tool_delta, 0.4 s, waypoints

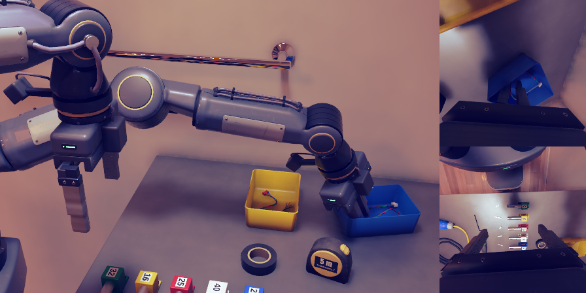R -165 397 557, 0 100 0, 14 0 99, 110. L 270 600 775, 44 89 10, 50 -34 79, 13. Camera 629, 0 50 87, 100 0 0

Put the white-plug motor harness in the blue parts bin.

R500500500500500500500 L500500480500500500500
